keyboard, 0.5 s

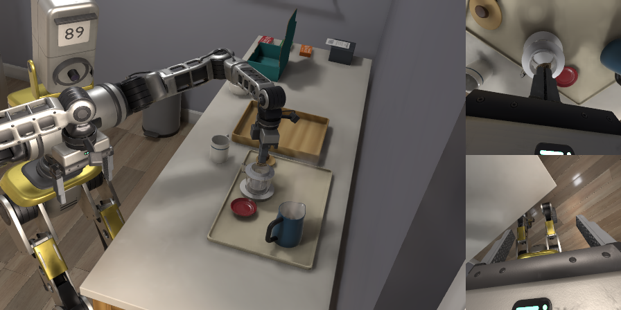R -258 733 835, 0 100 0, -68 0 -73, 110. L 176 868 1176, 0 100 0, 16 0 -99, 2. Base. Camera 1005, 6 59 80, 100 -10 0

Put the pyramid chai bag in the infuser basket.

L> f37 z3
